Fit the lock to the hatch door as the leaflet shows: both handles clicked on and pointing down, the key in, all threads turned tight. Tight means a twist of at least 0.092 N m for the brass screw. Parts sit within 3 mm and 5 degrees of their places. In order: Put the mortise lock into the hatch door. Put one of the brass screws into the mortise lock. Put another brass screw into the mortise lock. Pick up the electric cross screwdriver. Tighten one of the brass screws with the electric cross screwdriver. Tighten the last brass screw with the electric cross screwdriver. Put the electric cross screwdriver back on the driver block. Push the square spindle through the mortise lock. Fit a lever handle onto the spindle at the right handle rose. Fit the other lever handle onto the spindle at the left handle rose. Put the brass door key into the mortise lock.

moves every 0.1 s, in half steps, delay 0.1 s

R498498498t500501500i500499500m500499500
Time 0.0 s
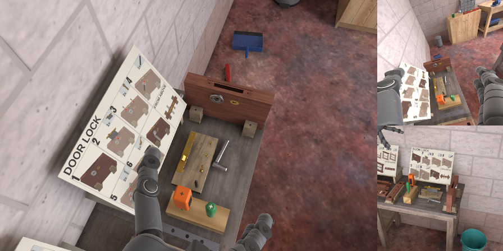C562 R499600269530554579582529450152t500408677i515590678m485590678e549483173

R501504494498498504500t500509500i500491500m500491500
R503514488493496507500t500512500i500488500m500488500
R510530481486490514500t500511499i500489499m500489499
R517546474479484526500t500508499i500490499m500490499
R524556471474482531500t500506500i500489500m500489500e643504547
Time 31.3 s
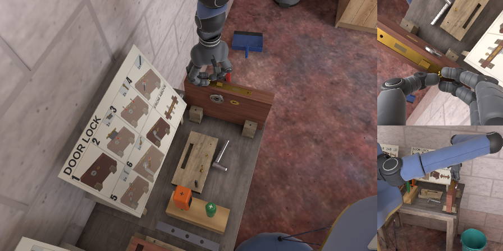C562 R505693388500600500402500481000t500488658i515511660m485508659e602568416

Rt500498500i500502500m500503500
Rt500496500i500504500m500504500
Rt500495500i500504500m500505500
Rm500505500
Rm500505501
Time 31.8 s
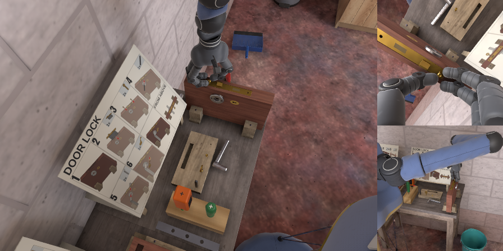C562 R505693388500600500402500481008t500483658i515515660m485512659e602568416

Ri500501500
hold
hold
Rm500501501
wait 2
R500490498
R500484496
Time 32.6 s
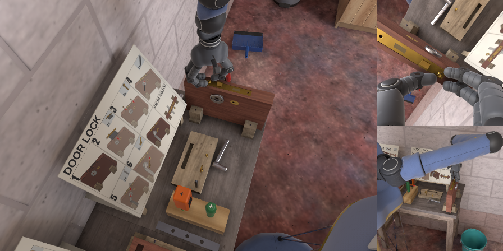C562 R505693388500600500402500481012t500482658i515517660m485517660e602568416

R500478486
R497476471
R494486449
R492502431
R493524419e458508497
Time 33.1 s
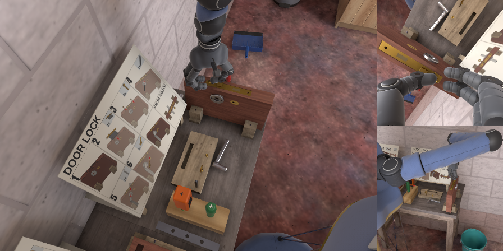C562 R504690378500600500402500481012t500482658i515517660m485517660e598566415

R496542411e448518496
R500554411e446530498
R504560414e444538497
R502562416e442540497
R498562415e434544492
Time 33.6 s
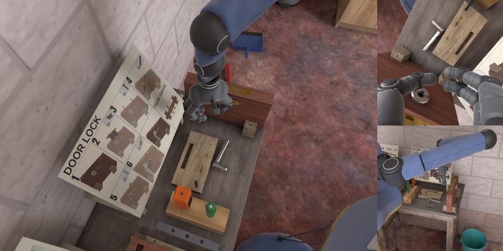C562 R504705355500600500402500481012t500482658i515517660m485517660e580573414

R495560421e435546490
R494562429e439550489
R496564447e451552490
R498564466e468554496
R500558484e488550503
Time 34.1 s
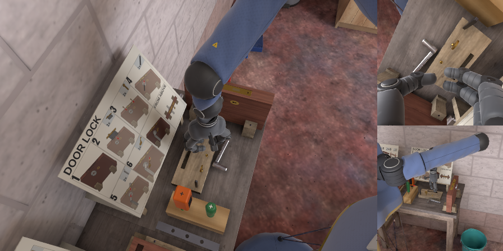C562 R503723339501600500402501481012t500482658i515517660m485517660e563585410

R501552494e496542504
R500536498
R500522498
hold
hold
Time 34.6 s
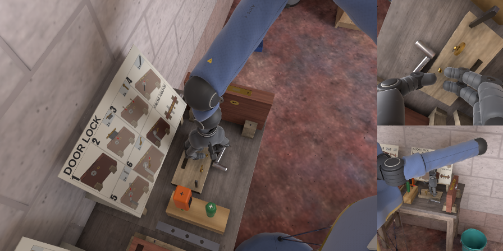C562 R503732339500600500402500481012t500482658i515517660m485517660e561592410

hold
R500500496
R500504496
R500510498
R500512498
R500512498
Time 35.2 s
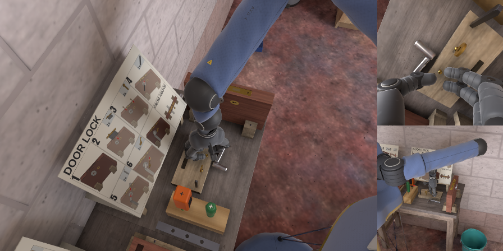C562 R503734339500600500402500481012t500482658i515517660m485517660e561594410

R500512498
R500508498
R500504498
hold
hold
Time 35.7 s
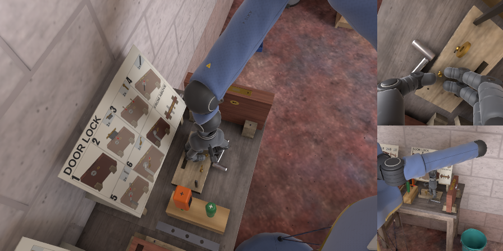C562 R503737339500600500402500481012t500482658i515517660m485517660e561596410

Rt500504501i500496500m500496500
Rt500505501i500495500m500495500
Ri500495500m500495500
Rt500504500i500495500m500495500
Rt500504500i500495500m500495500
Rt500500499i500499499m500499499
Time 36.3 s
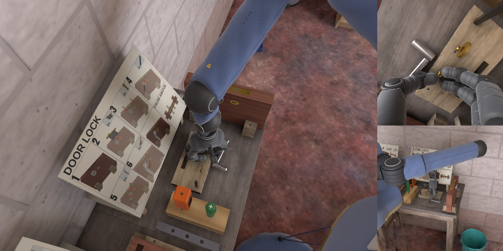C562 R503737339500600500402500481002t500487659i515512660m485511660e561596410

Rt500501498i500499498m500500499
hold
Rt500503499i500497499m500498500
hold
hold
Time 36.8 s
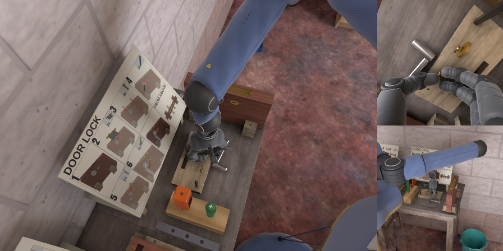C562 R503737339500600500402500481000t500488658i515511660m485509660e561596410

hold
R500494498i500496498
R500488498t500501499
R500476496
R502460498e510474501
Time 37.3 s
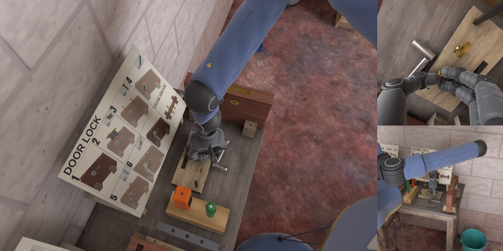C562 R503736339500600500402500481000t500488658i515511660m485507660e561595410

R506440503500496500500e522456505
R513424510500490500500e537446508
R528416521500480500500e559440513
R540414533500474498500
R547416542500470498500
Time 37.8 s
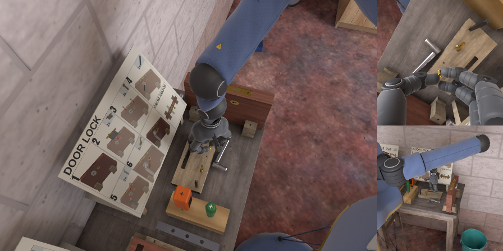C562 R507717343499600500404499470000t500488658i515511660m485507660e574579413

R553418546500470498500
R555420549500476498500e607452513
R554420551500480498500e614456509
R554420553500480498500e614464503
R554426553500480498500e615476501
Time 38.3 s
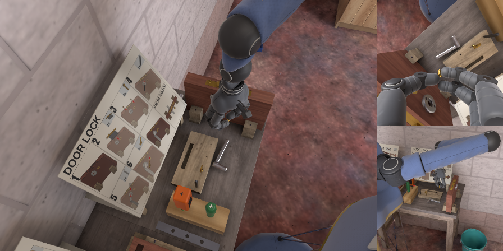C562 R521696356499600500414499449000t500488658i515511660m485507660e604567416

R550438554500480498500e605484498
R544456552500482498500
R533482542502486496500
R523504529502490496500
R510512517
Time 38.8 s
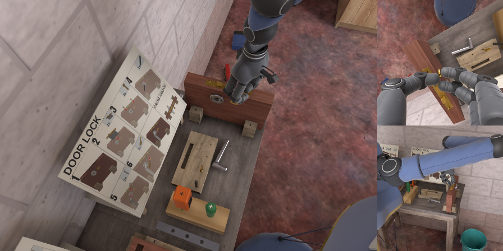C562 R533685369499600499423499436000t500488658i515511660m485507660e623565416

R505512507
R502506500
hold
hold
R504498502
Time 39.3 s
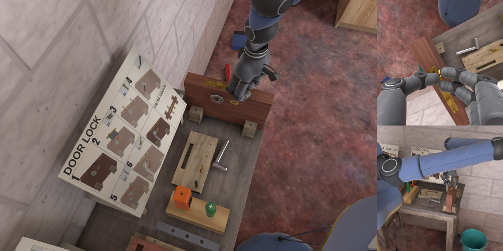C562 R534687372500600500424500435000t500488658i515511660m485507660e625567416

R505498511
R505500513
R505504513
R505506511
R503504506
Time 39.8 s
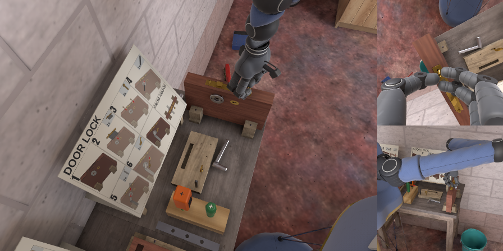C562 R535688375500600500424500435000t500488658i515511660m485507660e627568416

R502502500
R500502498
hold
hold
hold
R500500496
